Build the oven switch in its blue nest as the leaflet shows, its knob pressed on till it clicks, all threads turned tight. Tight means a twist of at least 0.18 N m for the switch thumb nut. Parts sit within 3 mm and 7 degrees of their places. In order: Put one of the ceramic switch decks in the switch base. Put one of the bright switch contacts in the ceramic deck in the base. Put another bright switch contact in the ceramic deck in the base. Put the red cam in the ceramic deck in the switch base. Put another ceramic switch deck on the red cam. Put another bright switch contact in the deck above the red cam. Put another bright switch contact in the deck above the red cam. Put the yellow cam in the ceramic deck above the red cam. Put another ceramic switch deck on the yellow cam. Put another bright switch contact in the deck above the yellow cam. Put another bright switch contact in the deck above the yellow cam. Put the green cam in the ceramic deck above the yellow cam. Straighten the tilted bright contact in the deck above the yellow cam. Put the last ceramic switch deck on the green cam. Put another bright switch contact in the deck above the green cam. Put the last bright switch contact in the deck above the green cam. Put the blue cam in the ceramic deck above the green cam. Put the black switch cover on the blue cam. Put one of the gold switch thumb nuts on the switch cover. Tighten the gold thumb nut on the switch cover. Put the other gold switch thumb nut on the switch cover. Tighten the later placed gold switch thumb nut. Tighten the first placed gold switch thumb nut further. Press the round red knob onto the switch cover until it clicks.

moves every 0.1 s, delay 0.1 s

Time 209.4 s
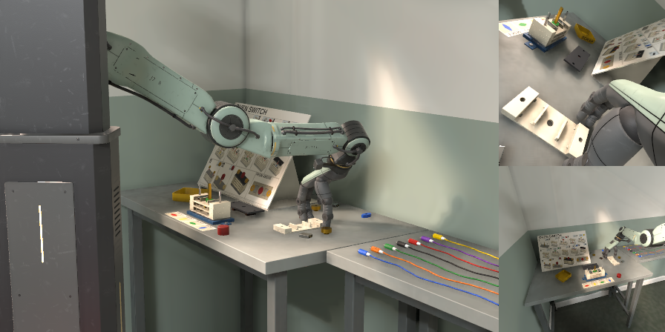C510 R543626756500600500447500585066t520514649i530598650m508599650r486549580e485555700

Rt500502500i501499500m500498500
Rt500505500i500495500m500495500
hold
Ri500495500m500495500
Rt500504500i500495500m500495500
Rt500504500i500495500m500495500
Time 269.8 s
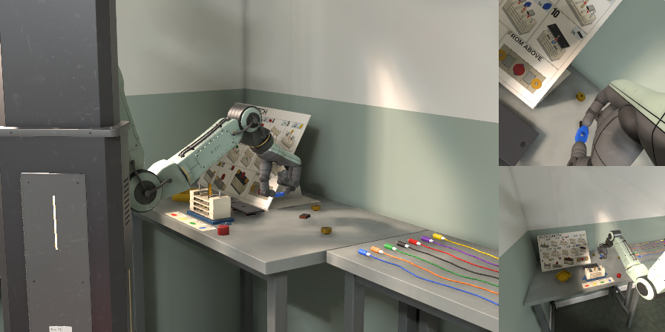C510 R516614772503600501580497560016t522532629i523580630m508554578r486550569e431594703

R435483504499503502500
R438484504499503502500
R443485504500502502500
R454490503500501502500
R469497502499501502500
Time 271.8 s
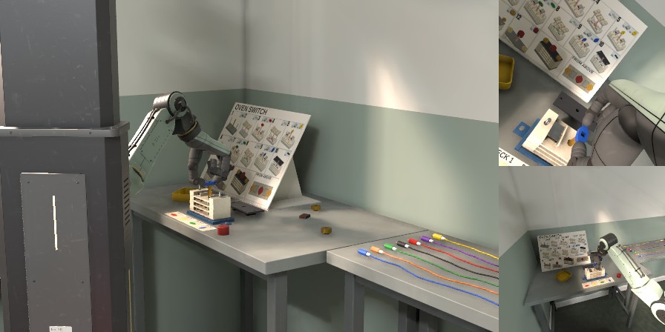C510 R472608776500600501584499554016t522532629i523580630m508554578r486550569e413598693

R500507500
R500514500
R500517500
R500516500
R500512500
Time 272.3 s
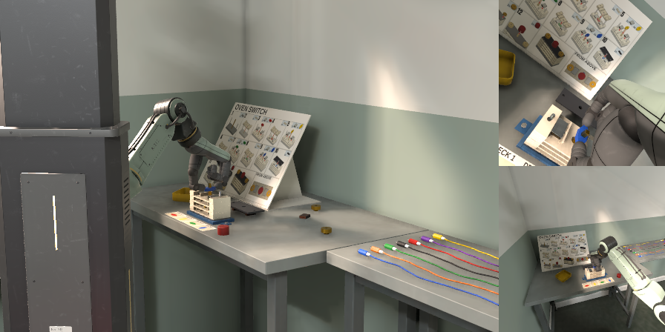C510 R472613776500600501584499554016t522532629i523580630m508554578r486550569e411598691

R500508500
hold
hold
hold
Ri500497500
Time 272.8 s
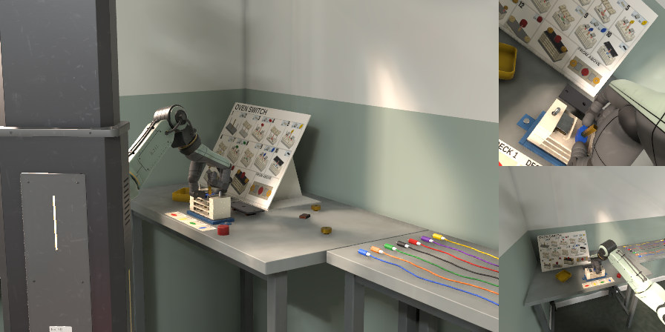C510 R472616776500600501584499554016t522532629i523580630m508554578r486550569e410598689

Rt500501500i500499500
Rt500499500i500500499
Ri500501500
Rt500499500i500501500
Rt500499500i500501500
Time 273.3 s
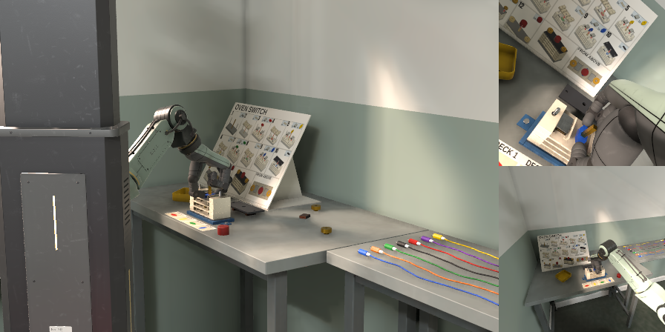C510 R472616776500600502584499554018t522531629i523581631m508554578r486550569e410598689

Rt500496500i500503499
Rt500494500i499504499
Rt500497500m500499503r500499503
Ri500502500m500499506r500499506
R500498499m500500507r500499507
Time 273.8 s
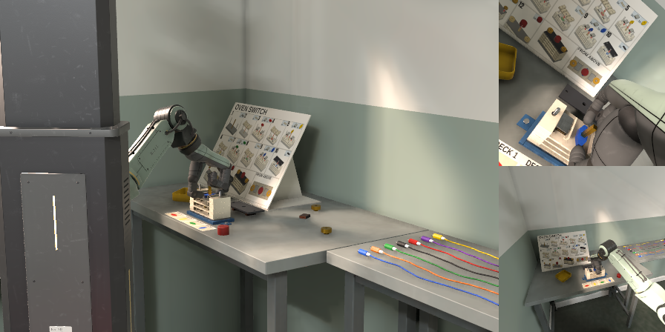C510 R472616776500600502584499554025t522525629i522585630m508553579r486550570e410598689

R501488497m500500507r500499506
R504477494m500500505r500499504
R508469488499500500500m500500503
R510466483m500500502r500500501
R509469484499499501500r500500501
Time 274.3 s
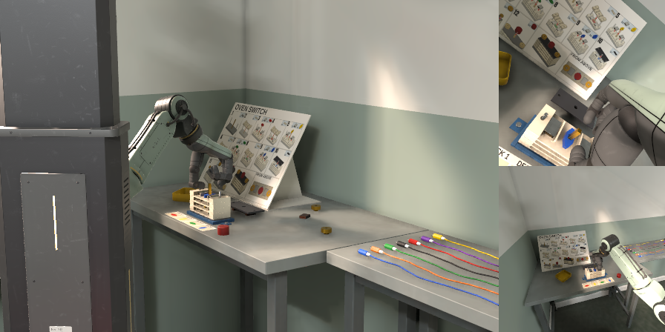C510 R474607773501600501584499554024t522526629i523586630m508553588r486548579e412598692

R507477487
R504487493
hold
hold
hold
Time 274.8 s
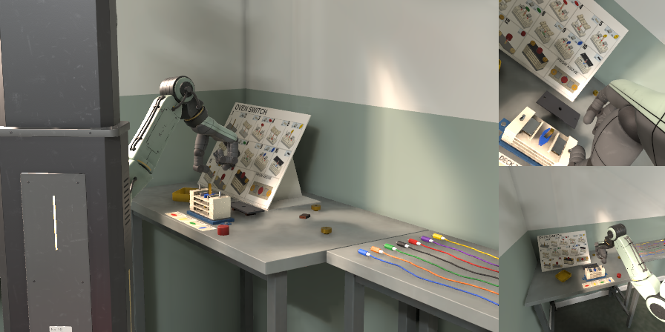C510 R477597768500600501584500555024t522526629i523586630m508553589r486548580e416597696

Rt500500501i500501503m500500501
Rt501495509i500509512m499501513
Rt501481518i502524519m498517540
Rt501468517i506529515m499543554
Rt500470508i506525505m501568541
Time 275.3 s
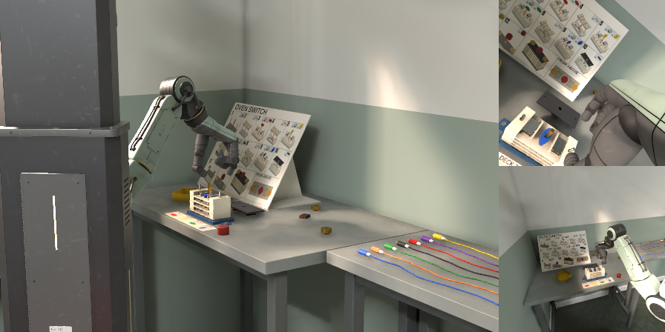C510 R477597768500600500584500555051t523513644i523606648m506560621r486548580e416597696

Rt497483501i506513500m502547519
Rt496492498i503506499m502529502
Rm501511499
Rm500507499
R509501503t500504501i500496501m500495500
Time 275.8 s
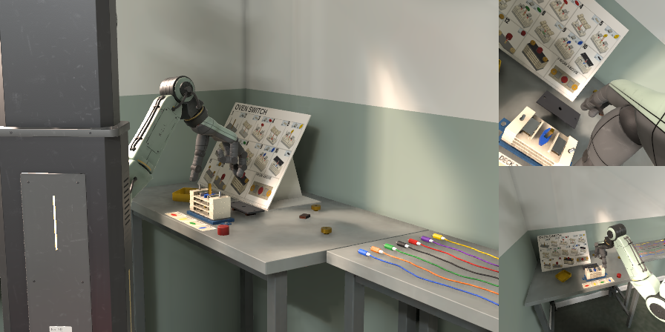C510 R477597768500600500584500555115t519488648i530625649m508624650r486548580e416597696

R524504508t500508501i500493501m500490500
R539507513t500511501i500491500m500488500
R548510516t500511501i501491500m500490500
R552514517t500510500i501490500m500490500
R550520516500500499500t500510500i500490500m500490500
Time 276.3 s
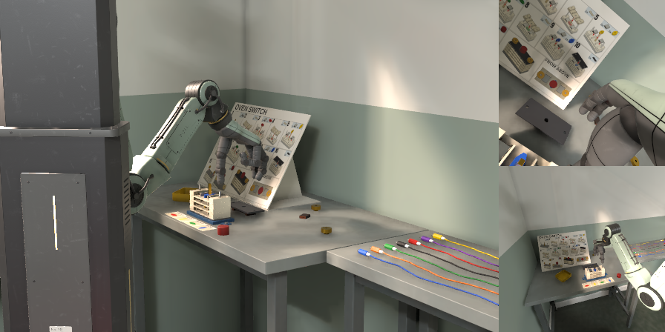C510 R495601774499600500584501555092t519501649i531612650m508610650r486548580e424596703

R539526512t500510500i500490500m500495500
R524530507t500504500i500497500m500495500
R511524504t500503500i500496500
R503512501t500499500i500500499m500499500
Rt500504500i500498500m500498500r500500498
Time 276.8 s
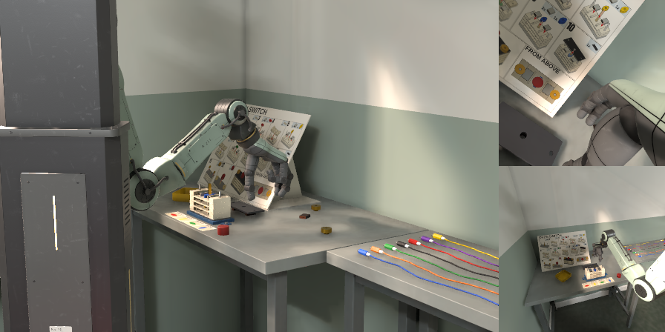C510 R510613779499600500583501555071t519511649i531602650m508601650r486548580e431594707

Rt500501500i500499500m500499500r501500500
Rt500501500i500498500m500498500r500500501
R493503505i500499500m500500499r500500501
R482508515m500501500
R474512522m500501500
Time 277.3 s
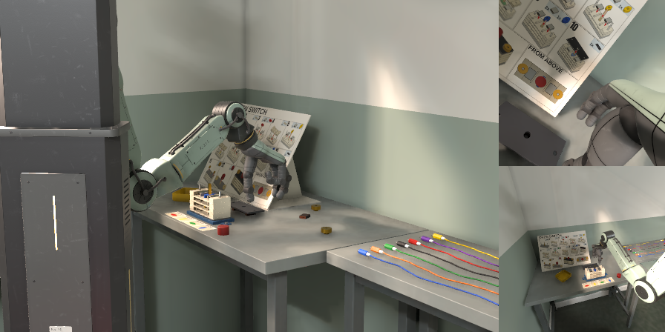C510 R508615781500600500583500555068t519512649i531600650m508599649r487548580e430594706

R470514525
R473514521
R481513515
R489511509
R496509504
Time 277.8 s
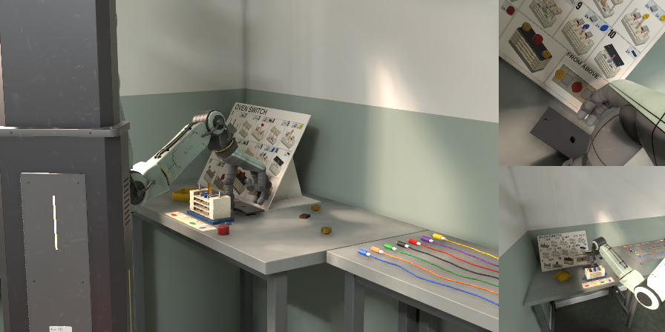C510 R495622791500600500583500555069t519512649i531600650m508600650r487548580e424595707

R499507500
R500505499
hold
hold
Rt500501500i500498500m500498500
R500500500t500504500i500495500m500495500
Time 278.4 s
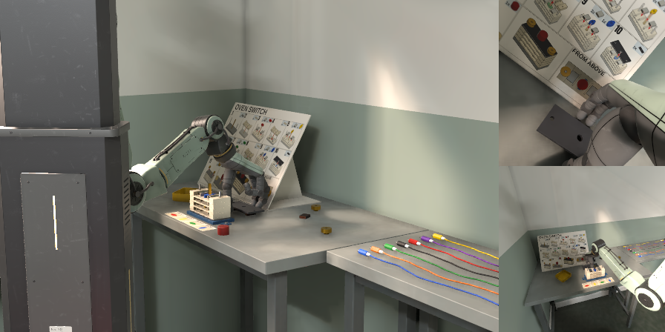C510 R494625792500600500583500555069t519512649i531600650m508600650r487548580e423595706

Ri500495500m500495500
Rt500504500i500495500m500495500
Rt500504500i500495500m500495500
Rt500504500i500495500m500495500
Rt500504500i500495500m500495500
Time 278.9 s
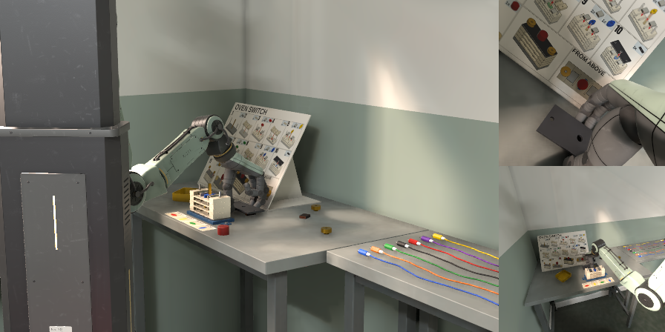C510 R494625792500600500583500555055t520518649i531592650m508592650r487548580e423595706

Rt500504500i500495500m500495500
Rt500501500i500499500m500499500
Rt500508499i500497499m500498499r500500499
Rt501516497i499494498m500495498r500500496
Rt501520496i499491498m500491497
Rr500500496
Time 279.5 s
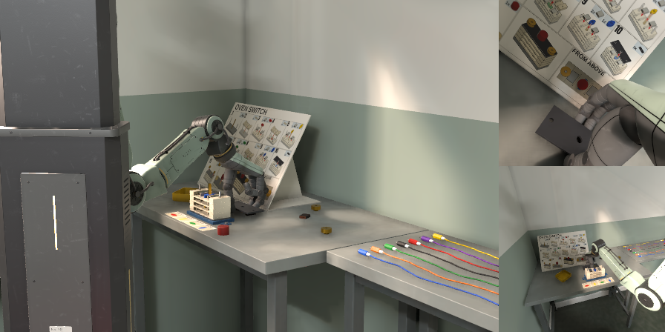C510 R494625792500600500583500555050t519520649i531589650m508589650r487548578e423595706

Rt501519497i499489499m500490498r500500497
Rr500500497
Rr500501497
hold
R500499500m499490497r500501497
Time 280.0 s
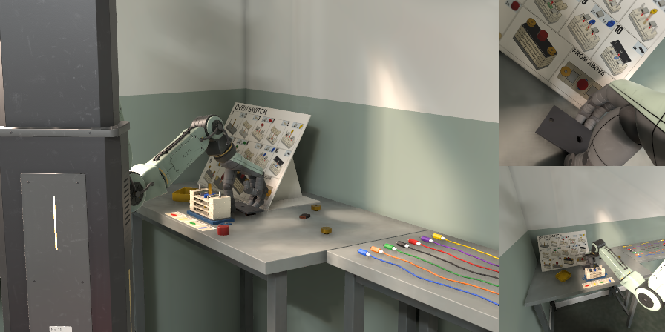C510 R494625792500600500583500555049t519521649i531588650m509589650r487549572e423595706

R500494500
R500488500t502520497r500501497
R500482500
R499476500
R496463498i499490498r500502499
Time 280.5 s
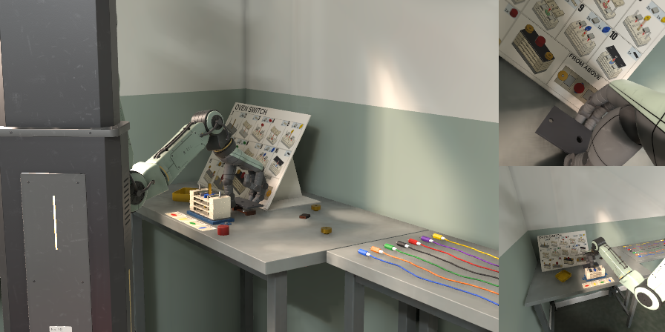C510 R494620791500600500583500555049t520521649i531588650m508588650r487550568e424595707

R490453494
R478454486
R466463479499501500500
R459480474
R459496474
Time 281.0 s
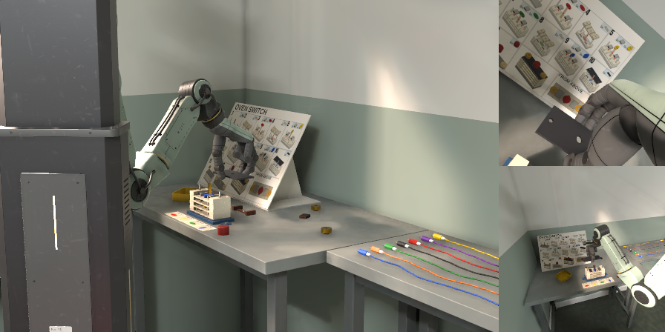C510 R485599786501600501584499554049t520521649i531588650m508588650r487552567e424595709

R470508481
R483513489
R493510496
hold
R500501500
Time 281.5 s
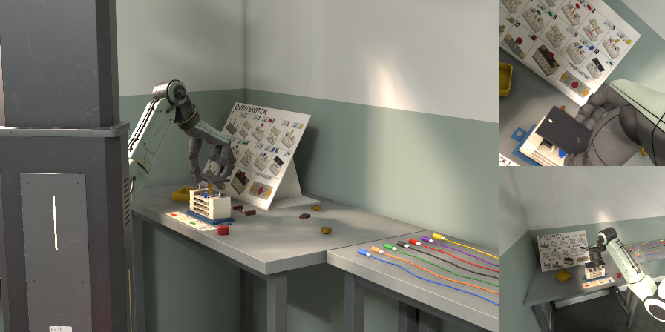C510 R472601777501600500584499554049t520521649i531588650m508588650r487552567e416597698

R500500500500500501500
hold
R500500500
hold
R499502500502499499500
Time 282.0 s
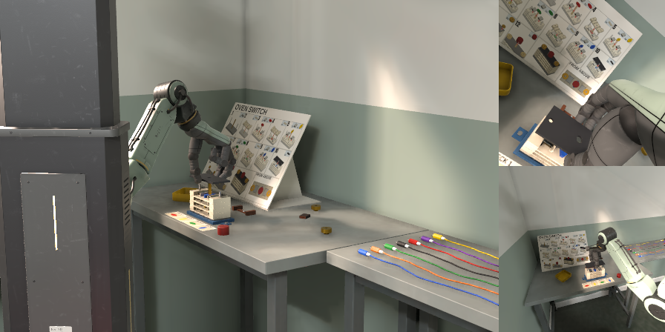C510 R472601777500600500584500554049t520521649i531588650m508588650r487552567e416597699

R499503500503499498500
R500504499
R500505500
R500506500
R500505500
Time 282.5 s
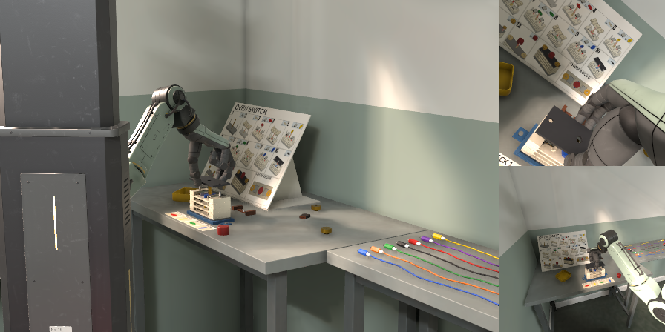C510 R471603777501600502584498555049t520521649i531588650m508588650r487552567e414597695

R500506500
R500507500
R500507500
R500506500
R500504500
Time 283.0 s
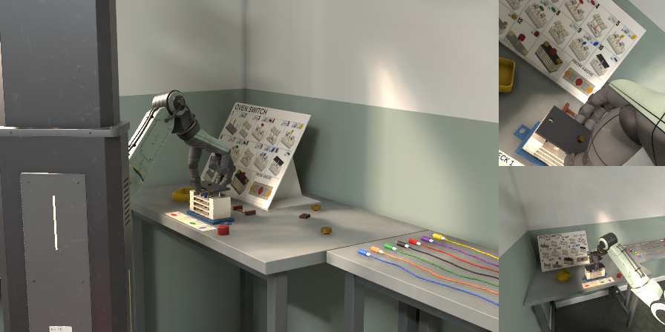C510 R472607777501600502584498555049t520521649i531588650m508588650r487552567e413598693

hold
hold
hold
R500502499501500500500
R500504499
R500505499
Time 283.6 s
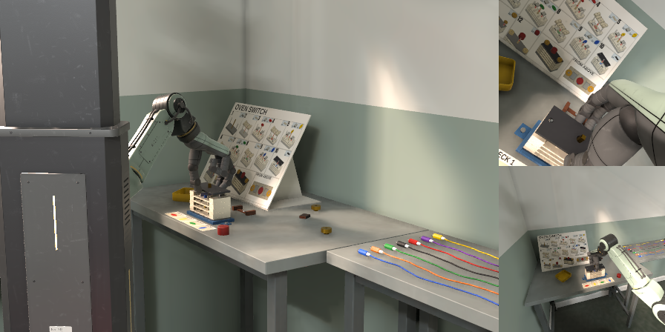C510 R472608777501600503584497555049t520521649i531588650m508588650r487552567e412598692

R500504500
R500504500
R500503500
R500503500
R500503500
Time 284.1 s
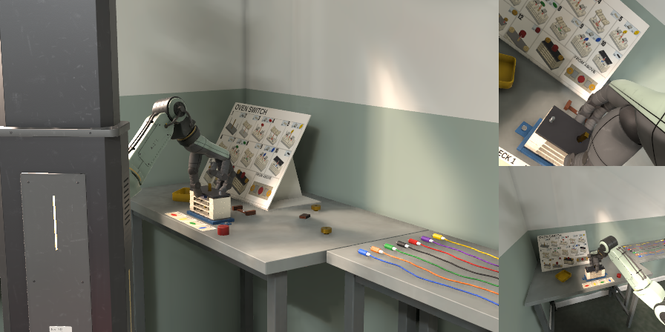C510 R472610777501600503584497555049t520521649i531588650m508588650r487552567e411598691

hold
hold
Rt501515498i500492499m500493499
Rt500505500i500497500m500498500
Rt500499500i500501500m500501500
hold
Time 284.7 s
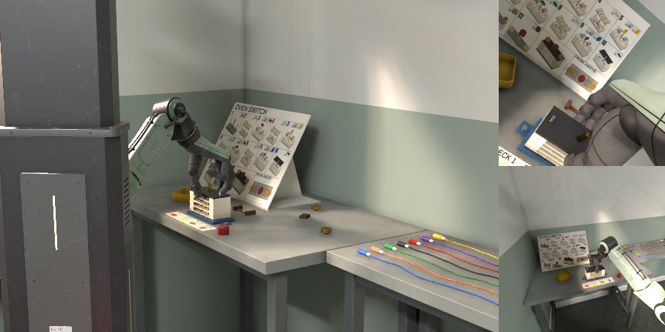C510 R472611777501600503584497555050t520520649i531589650m508589650r487552567e411598691

Ri500501500
Rt500499500i500501500m500501500
Rt500497500i500503500m500503500
Rt500494500i500507500m500508500r500498503
Ri500508500m500508500r500497507
Rt500497500m500505500r500497508
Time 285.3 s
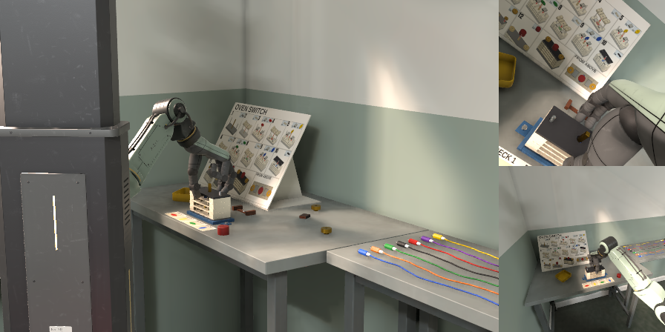C510 R472611777501600503584497555062t519514649i531595650m508596650r487551569e411598690

Rr500499507
Rt500501500r500499505
R500499500t500501500
R500493500r500500502
R500487500
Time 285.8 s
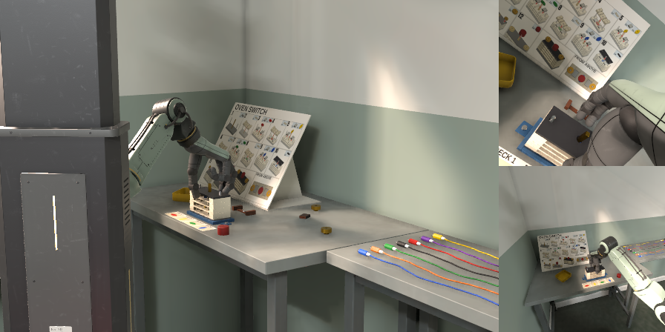C510 R472611777501600503584497555066t519514649i531599650m508599650r487548579e411598690

R500484500
R500485500
R500491500
R500497500
hold
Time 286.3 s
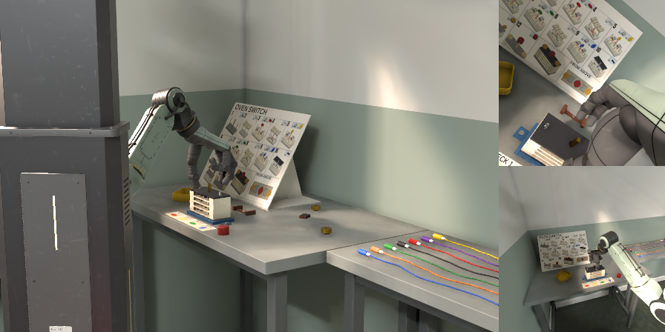C510 R472604777501600503584497555066t519514649i531599650m508599650r487549579e413598694

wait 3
Re499497498
Re497493495
R500501500e496491494
Re496489493
Re495487492
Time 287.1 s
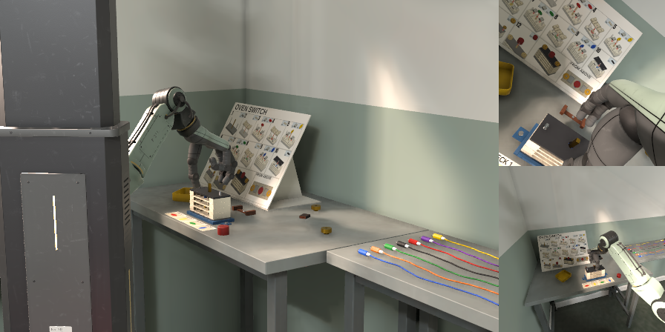C510 R472604777501600503584497555066t519514649i531599650m508599650r487549579e412595693

Re495485491
Re495483491
Re494482490
Re494480490
Re495479491
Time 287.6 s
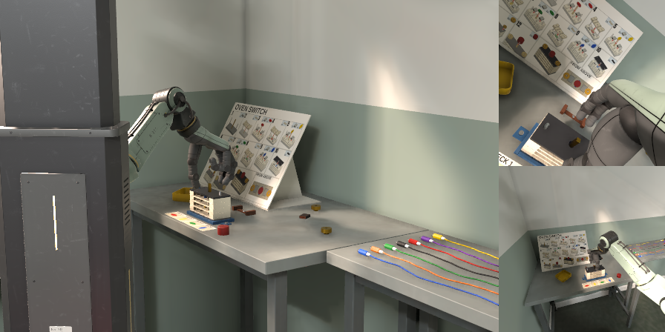C510 R472604777501600503584497555066t519514649i531599650m508599650r487549579e410587688

Re495479491
Re495479492
Re496479493
Re496479493
Re496479494
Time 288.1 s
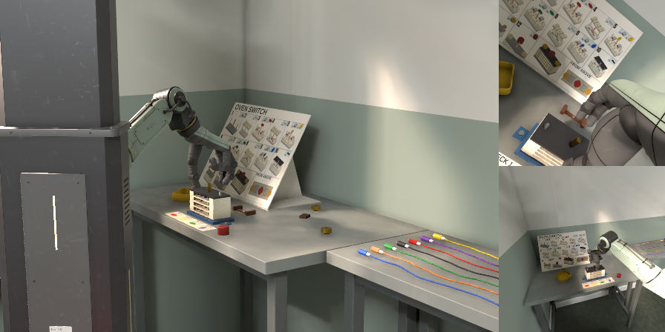C510 R472604777501600503584497555066t519514649i531599650m508599650r487549579e408575684

Re497479494
Re497479495
Re497481496
Re498483497
R500499500e498486497
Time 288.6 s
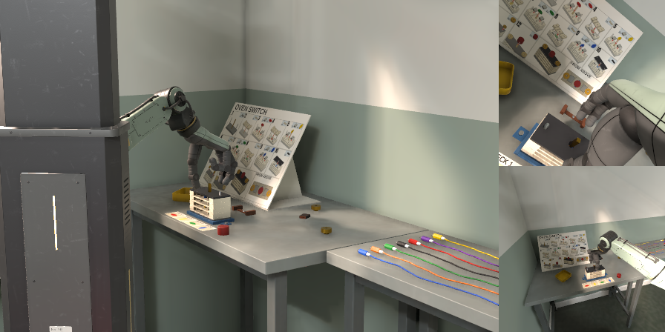C510 R472604777501600503584497555066t519514649i531599650m508599650r487549579e406564682

Re499489498
Re499491499
hold
Re500496499
hold
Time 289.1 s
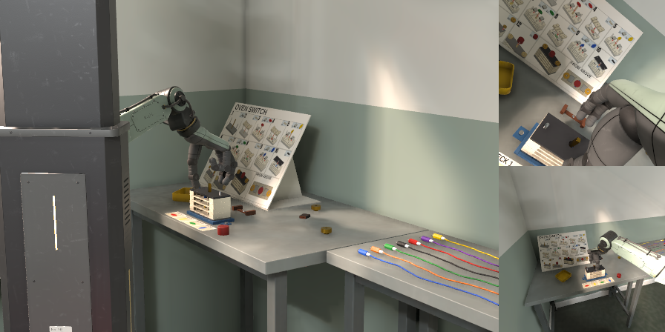C510 R472604777501600503584497555066t519514649i531599650m508599650r487549579e406558681

hold
hold
R501497500
R507486501t500504500i500496500m500496500
R516476504t500507500i500493500m500493500
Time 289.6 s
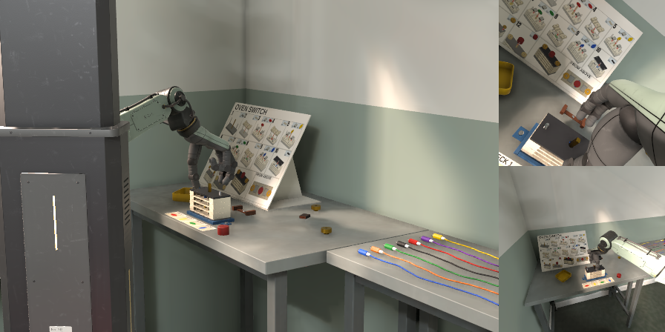C510 R472604777501600503584497555066t519514649i531599650m508599650r487549579e406557681

R534481508500499501500t500510500i500490500m500490500
R552493511499498501500t500510500i500494500m500495500
R560499512499498500500t500503500i500494500m500495500
R561499513499498500500t500503500m500496500
R560499512t500502499i500497499m500498499
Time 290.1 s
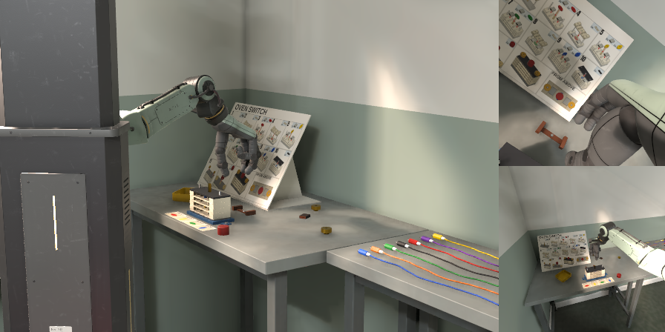C510 R492597782500600503582499557045t520525649i531588650m508589650r487549579e416557695

R560499512500498499500t500509499i499494499m500496499r500500498
R560499513500498499500t500499500i500499500m500500501r500500501
R559500513499498499500t500504500i500498500m500497500r500500499
R558501512499498499500t500497500i500503500m500501500r500500501
R555503511500498499500t500498500m500501500
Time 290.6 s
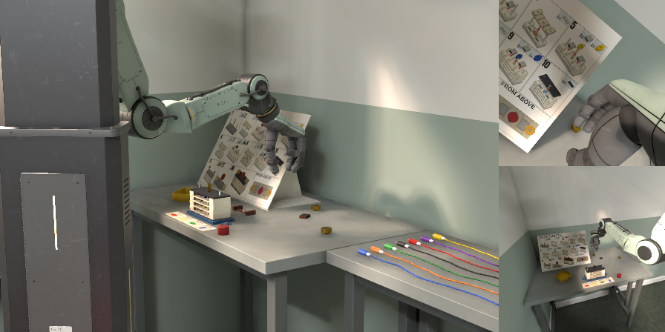C510 R525597789499600501580500560037t519528648i531583650m508585650r487549579e439550712

R543513509
R530527507500499499500
R519535505
R509536503
R501532501
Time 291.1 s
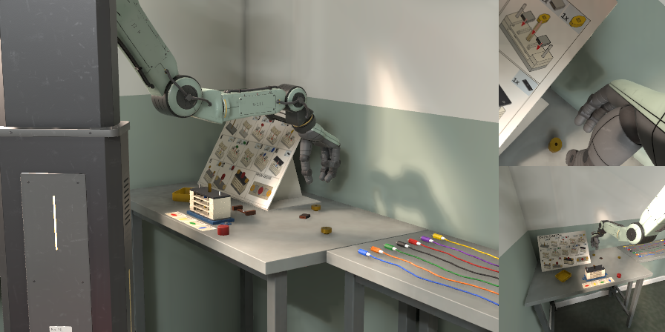C510 R547607793499600500578501562040t519527648i530586650m508586650r487549580e457540721

R498517500
hold
hold
R499501500
hold
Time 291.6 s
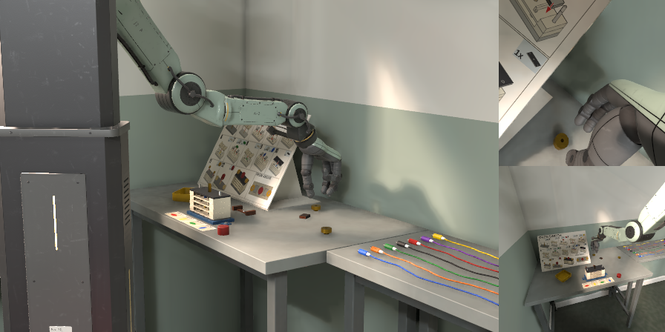C510 R547615793500600500578500562040t519527648i530586650m508586650r487549580e458538722

R498505502
R496509505
R495511506
R495512507
R496512505
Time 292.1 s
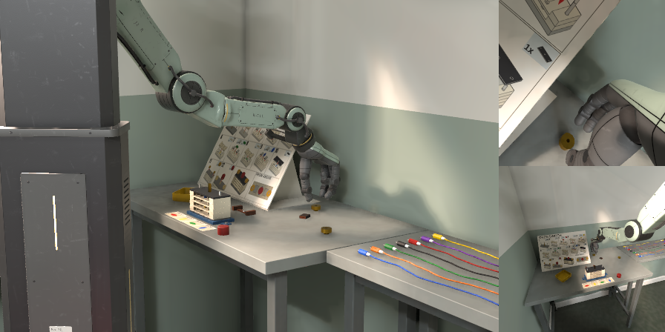C510 R546618795499600500578500562040t519527648i530586650m508586650r487549580e459538723

R499510502
R500509500
R500509499
R500507500
R500504500
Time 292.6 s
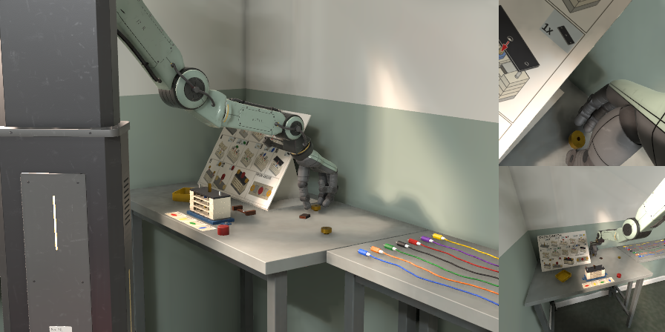C510 R545624796499600500578500562040t519527648i530586650m508586650r487549580e460536726

hold
hold
R500500500t500502500i500498500m500497500
Rt500505500i500496500m500495500
Ri500496500m500495500
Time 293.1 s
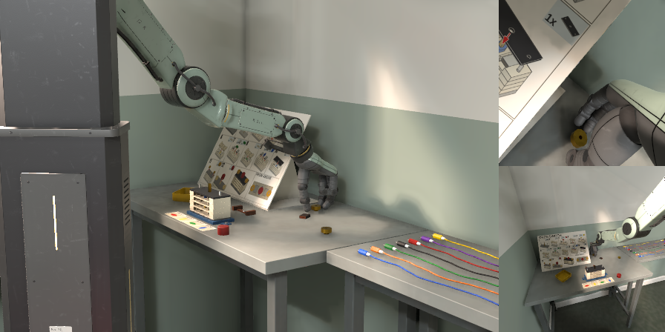C510 R545626796500600500578500562038t519528648i530585650m508584650r487549580e461535726

Rt500504500i500496500m500495500
Rt500503500i500496500m500495500
Rt500503500i500496500m500495500
Rt500503500i500496500m500495500
Rt500504500i500496500m500495500
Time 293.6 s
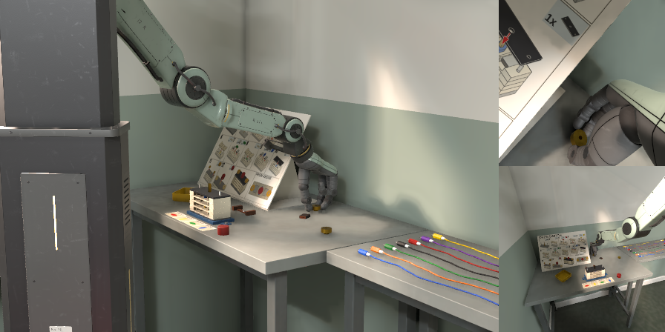C510 R545626796500600500578500562024t520534648i530578650m508576650r487549580e461535726

Rt500499500i500496500m500500499
Ri500496500
Ri500495500
Rt500504500i500500499m500498500
Rt501509498i500500499m500497499r500500498
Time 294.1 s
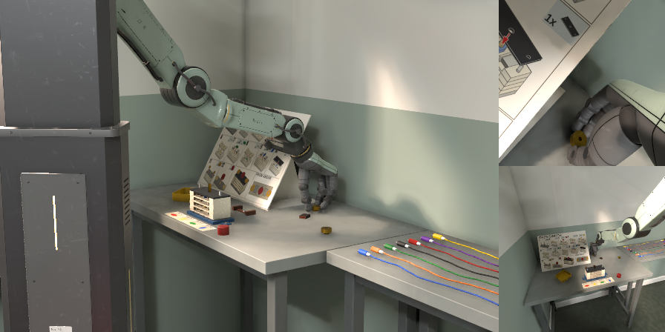C510 R545626796500600500578500562023t519532649i531572650m508575649r487549580e461535726

Rt501507499m500498500r500500496
Ri500498500m500497500
Rt500505499m500496499r500500496
Rt500506498i499497499r500500497
Rt500507498i499496499m500495498r500500497
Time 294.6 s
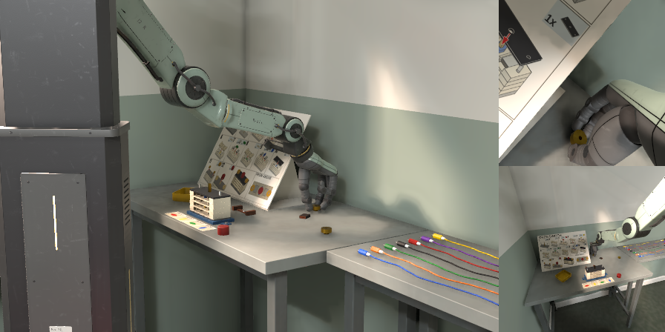C510 R545625796500600500578500562020t520535649i531574650m508575650r487549574e461535726

Rr500501497
R500498500
R499493500r500501497
R496490498500497500500
R489490495500493500500r500501498
